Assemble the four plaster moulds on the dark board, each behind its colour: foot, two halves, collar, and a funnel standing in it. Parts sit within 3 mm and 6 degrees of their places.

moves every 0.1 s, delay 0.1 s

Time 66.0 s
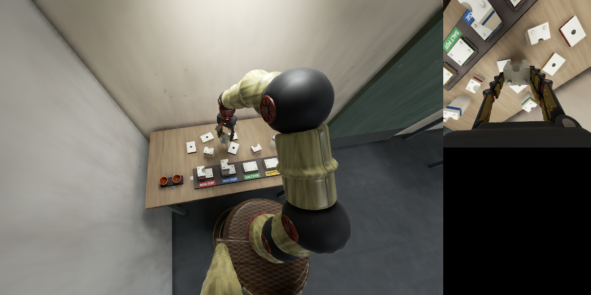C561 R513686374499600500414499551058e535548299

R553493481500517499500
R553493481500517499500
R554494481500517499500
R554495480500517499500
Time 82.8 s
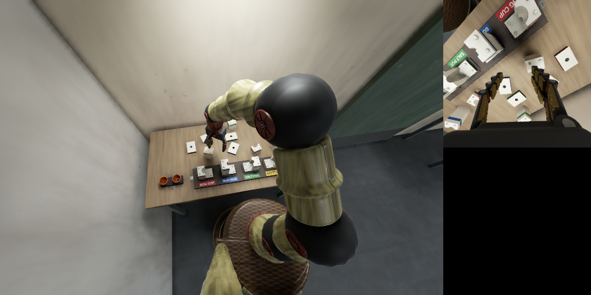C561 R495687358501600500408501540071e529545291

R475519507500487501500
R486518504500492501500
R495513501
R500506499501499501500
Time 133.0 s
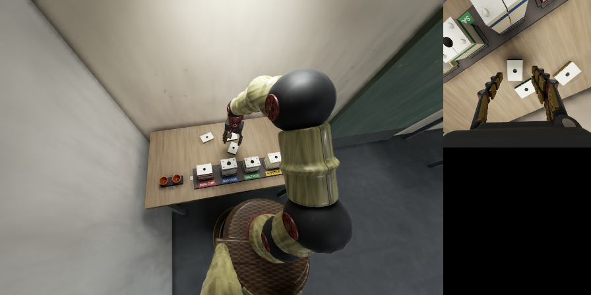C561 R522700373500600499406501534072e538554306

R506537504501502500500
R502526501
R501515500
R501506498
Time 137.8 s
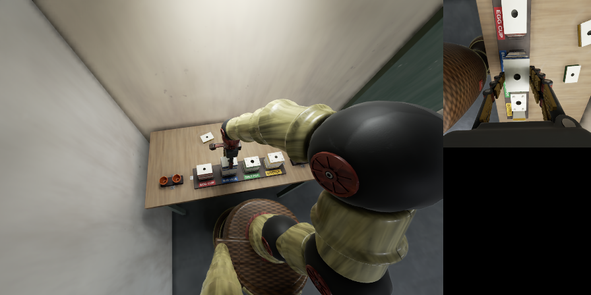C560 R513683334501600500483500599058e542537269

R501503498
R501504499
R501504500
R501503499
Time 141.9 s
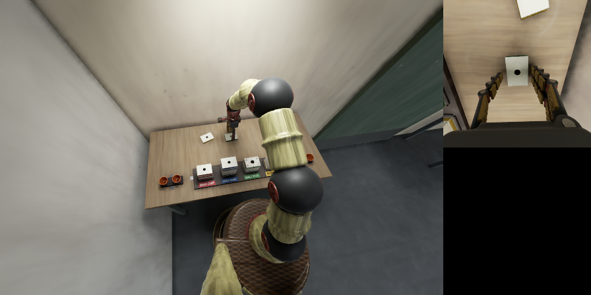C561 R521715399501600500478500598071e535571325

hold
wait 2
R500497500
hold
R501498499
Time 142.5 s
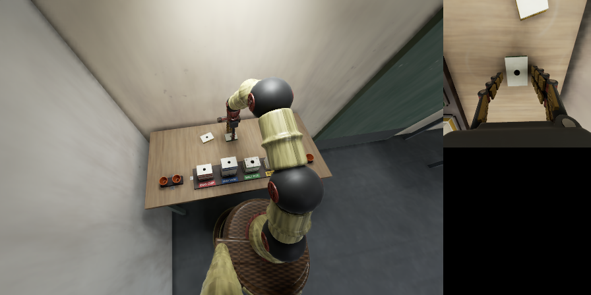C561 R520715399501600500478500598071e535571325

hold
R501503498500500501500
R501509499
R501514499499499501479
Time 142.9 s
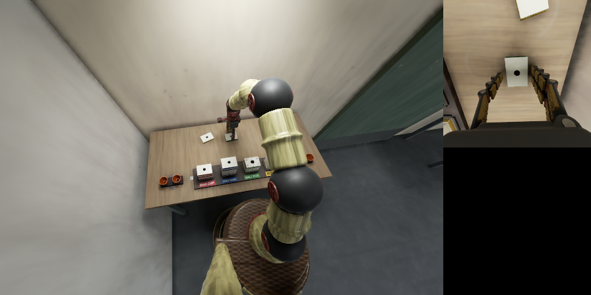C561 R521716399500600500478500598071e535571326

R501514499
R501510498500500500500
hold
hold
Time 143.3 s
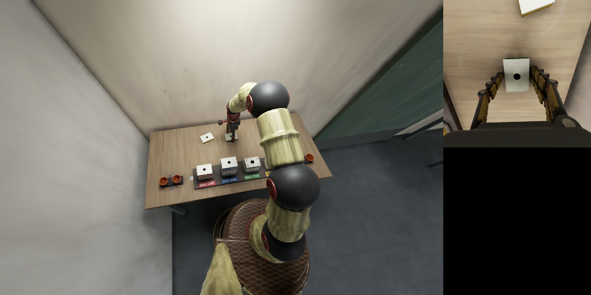C561 R521722398500600500478500597069e535575328

hold
R501499499
hold
hold
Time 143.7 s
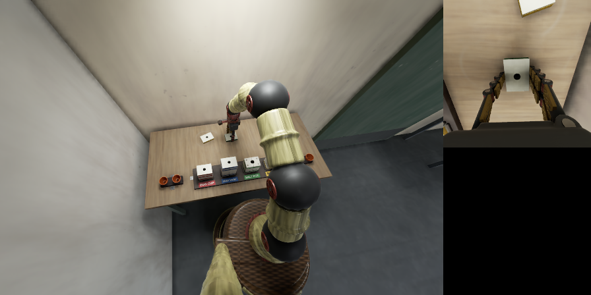C561 R521722399500600500478500597058e535575328

R501492498
R502483496500500500490
R506469488
R511460477
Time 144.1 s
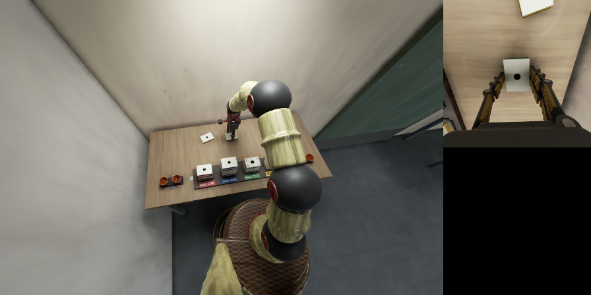C561 R522716396500600500478500597057e536570324

R516457467500501500500
R519460460
R521465456499502500500
R522468454
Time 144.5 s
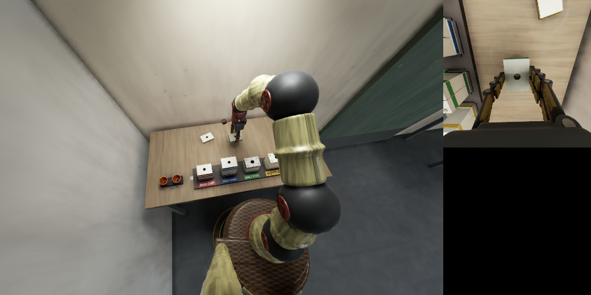C561 R528700382500600501479499598057e541555308

R523471453499501500500
R523472452499501500500
R524475450
R524477450499502499500
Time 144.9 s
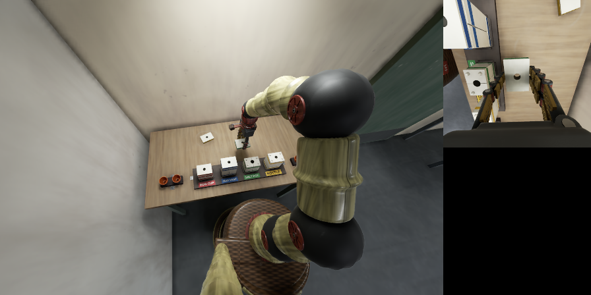C561 R537688362499600501481499598057e546543289

R524483451
R522489454
R518500462499501500500
R513509473
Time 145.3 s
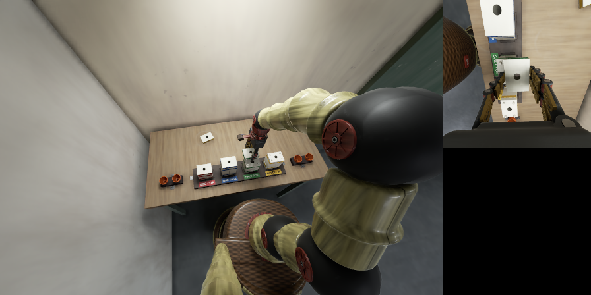C560 R545684346500600501482499598057e549538275

R508514485
R504513493
R502507498
hold
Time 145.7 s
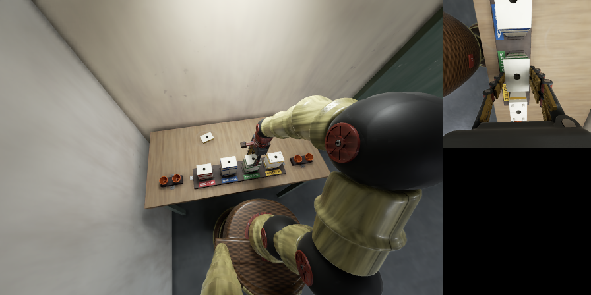C560 R547690340500600500483500598057e550539274

hold
hold
hold
R501500499
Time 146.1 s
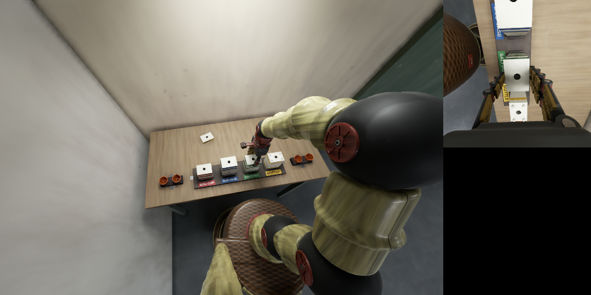C560 R548690340500600500483500598057e550539274

R501502498
R501504498
R501504498
R501504499
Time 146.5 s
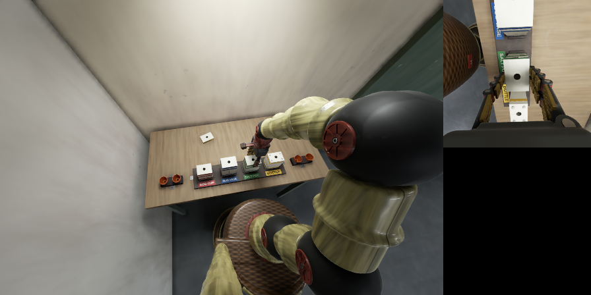C560 R548692340500600500483500598057e550540276

R501503499
R501502499
R501501499
hold
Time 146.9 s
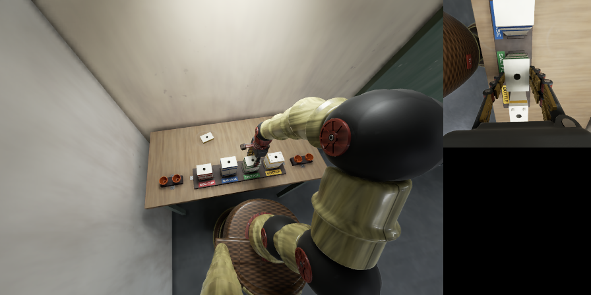C560 R548693340500600500483500598057e550540277

hold
R501499499500500500514
hold
hold
hold
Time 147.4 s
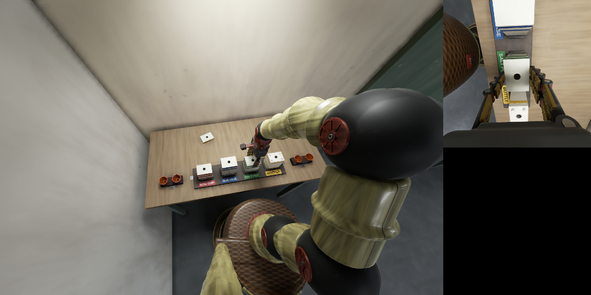C560 R548694340500600500483500598058e550540277

hold
hold
hold
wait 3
R500492499
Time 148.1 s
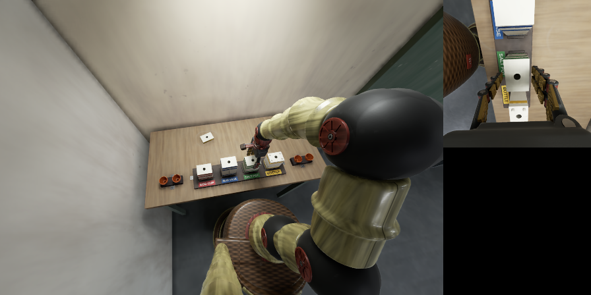C560 R548694340500600500483500598071e550540277

R498484501
R492477506500499500500
R484475512500498500500
R473480522500497500500
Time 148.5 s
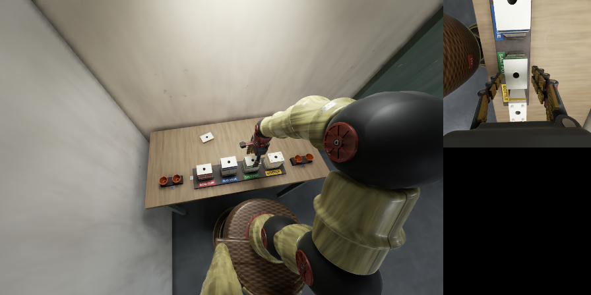C560 R545687342500600500482500598072e549538273

R464489529500495500500
R459499534500494500500
R457505535500495501500
R457508535500495501500
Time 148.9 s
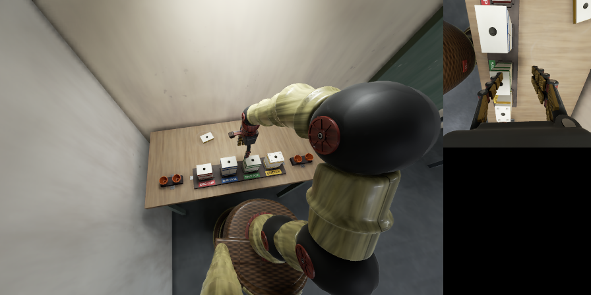C560 R530684355501600500475500597071e543541284

R458509535500494501500
R458510535501494501500
R457512534501495501500
R457513534501495501500
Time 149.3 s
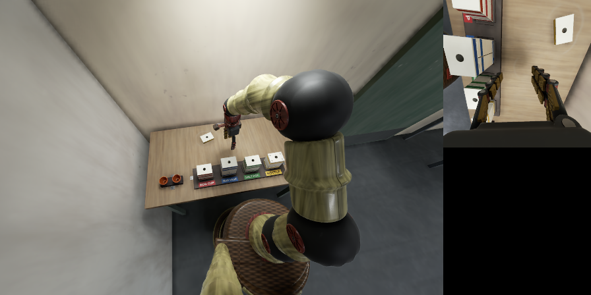C561 R514688368501600499468501595072e536546295

R458515534501494501500
R459518534501494501500
R460520534501495501500
R462525532501495501500
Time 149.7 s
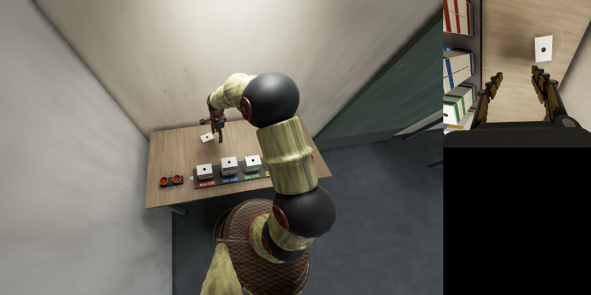C561 R494696384501600499460501592071e523560312

R465528530501495501500
R473532523501496501500
R481532516502497501500
R491525508
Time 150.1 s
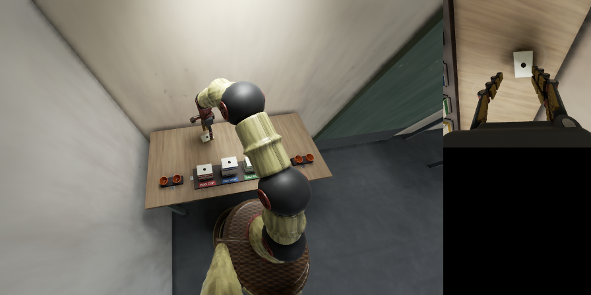C561 R481707395502600499455502589072e516571321

R497516503
R501506500
R502501499500500501500
hold
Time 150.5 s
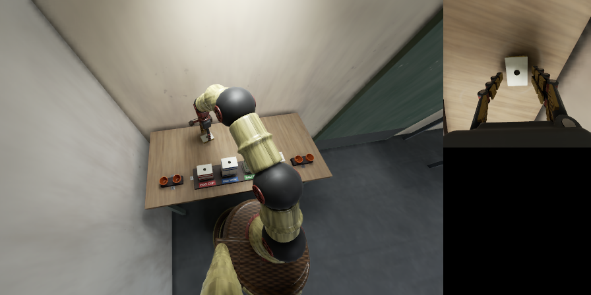C561 R478715397501600500453500588072e513577324

R501499499
hold
hold
R501505499
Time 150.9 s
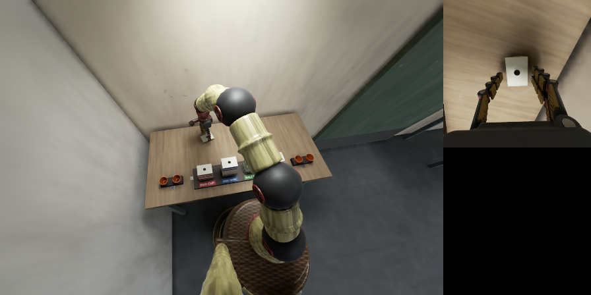C561 R478715397501600500453500588072e514577324

R501513499501500501478
R502516499
R501512499500500500500
R501506499
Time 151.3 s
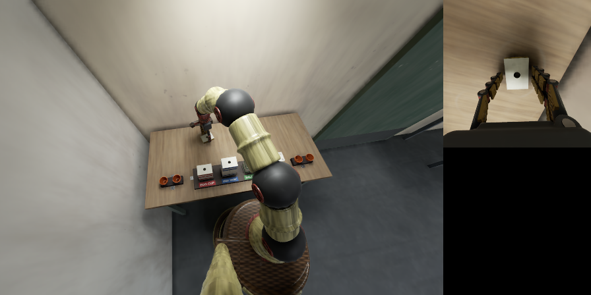C561 R479720397500600500453500588071e513580326

hold
hold
hold
hold
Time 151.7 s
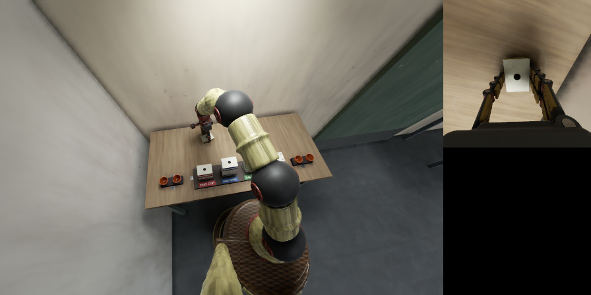C561 R479722397500600500453500588058e513581327

hold
R502491498
R506483496
R516472491500502500500
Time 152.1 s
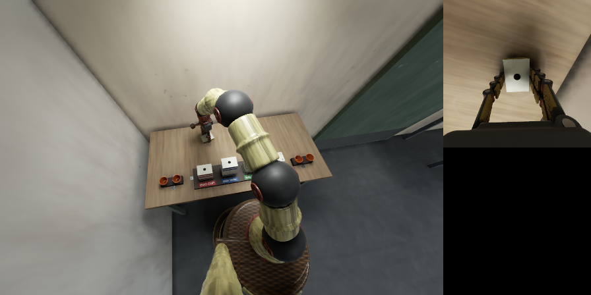C561 R479720397500600500453500588058e514579325

R527466485500503500500
R537465481500503500500
R544468479500503500500
R547473477499504500500
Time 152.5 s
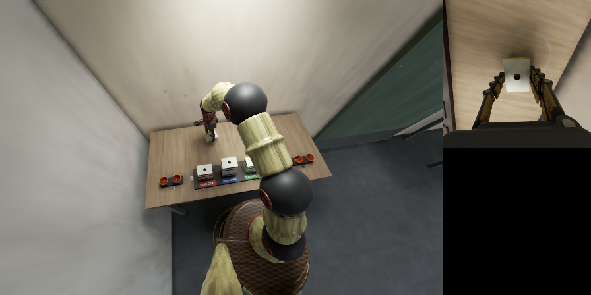C561 R491707391500600501457499590058e523565317

R548476476499504499500
R548477476499504499500
R549478475499504499500
R549479474499504499500
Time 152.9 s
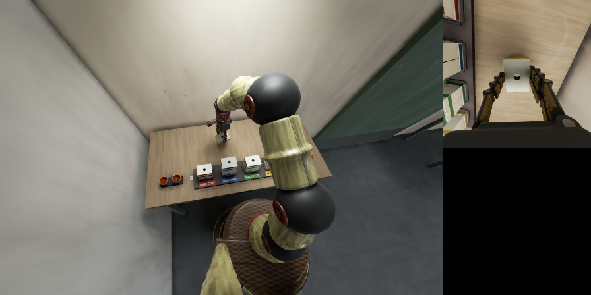C561 R510698381499600501462499592058e534554306

R550479474499504499500
R550479475499504499500
R550480475499505499500
R550481475499505499500
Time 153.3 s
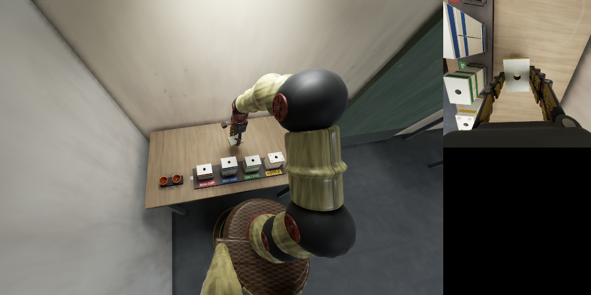C561 R530690371499600501468499595058e544546295

R551482475499504499500
R551483475499504499500
R551484474499504499500
R552486474499504499500
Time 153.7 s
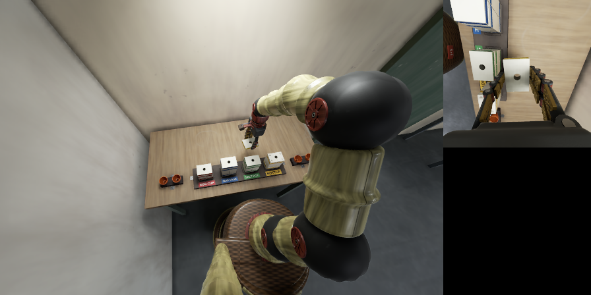C561 R548684362499600501473499596058e550542286

R552489474500504499500
R551494474500505499500
R549499476499504499500
R541507480499503499500
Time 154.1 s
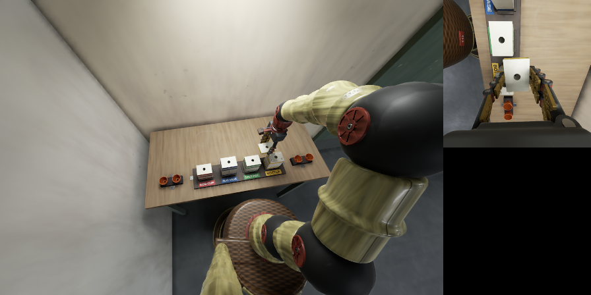C560 R569680352499600501479499598058e556538276

R530514486499502499500
R517516491
R507513496500501499500
R502506498
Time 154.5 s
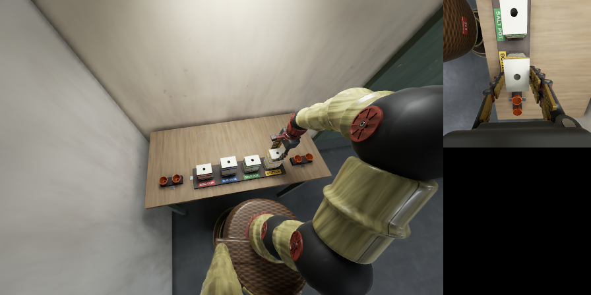C560 R581685346499600500483500598058e560539277

hold
hold
hold
R500499499
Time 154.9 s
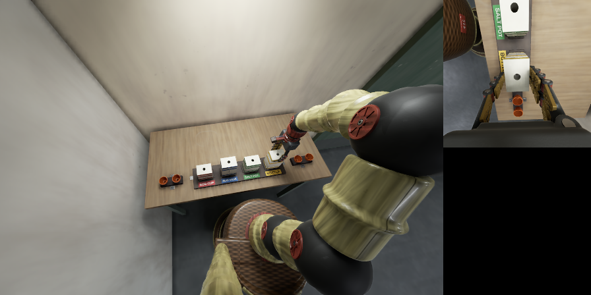C560 R582687345500600500483500599058e560540278

R500501499
R500503499
R500504499
R500504499
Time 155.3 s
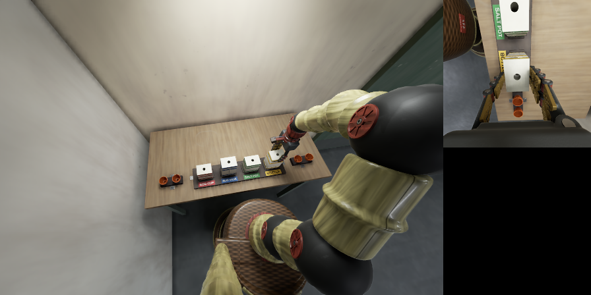C560 R582688345500600500483500599058e561540279

R500503499
R500503499
R501502499
R500501499
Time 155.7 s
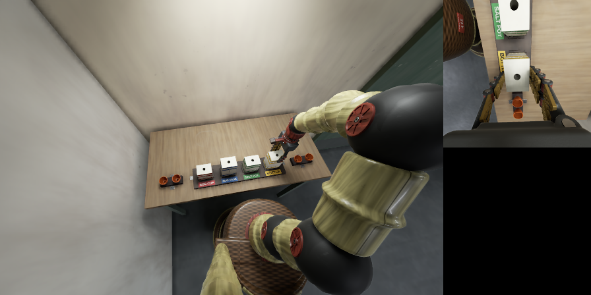C560 R582690345500600500483500599058e561541280

hold
R500499499
hold
hold
R500499499500500500513
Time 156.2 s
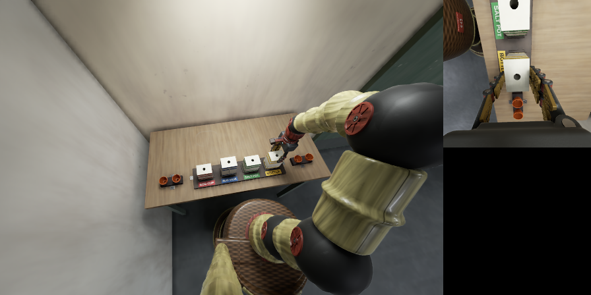C560 R582691345500600500483500599058e561541281

hold
hold
hold
hold
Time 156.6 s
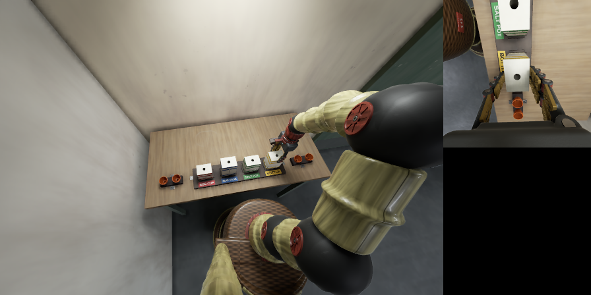C560 R582691345500600500483500599060e561541281

hold
hold
hold
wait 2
R500492499
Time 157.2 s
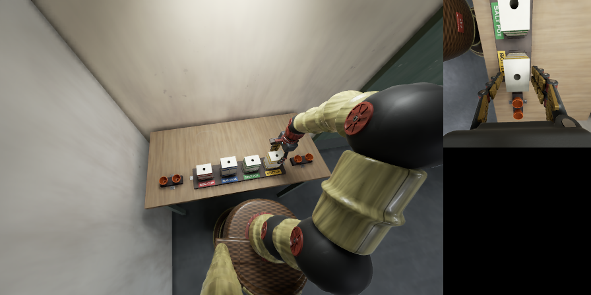C560 R582691345500600500483500599071e561541281

R501485499
R503476499
R507472499500500500491
R517474502
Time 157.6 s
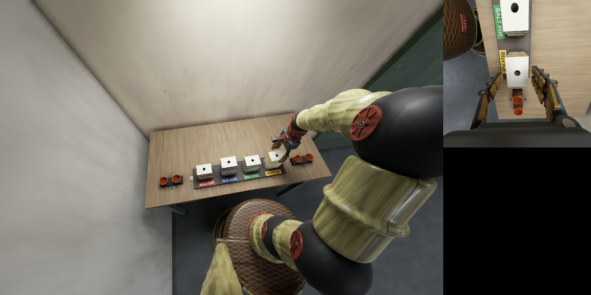C560 R583684345500600500483500599071e560540277

R529481504
R541490505
R550497507
R553503507
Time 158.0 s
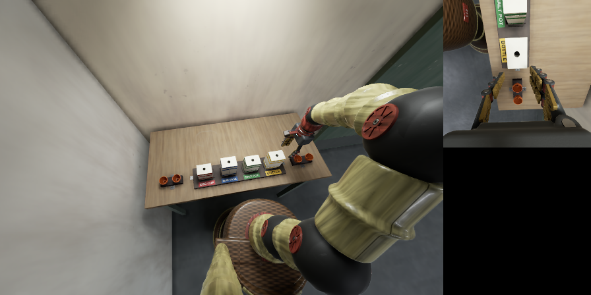C560 R596677347499600500483500599062e563538276

R553507506
R553510506
R552513506
R550518506
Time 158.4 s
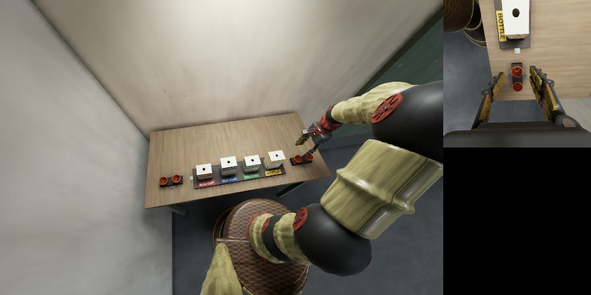C560 R618681350499600500483500599062e573542283

R547523506
R541530506
R535535505
R524536503
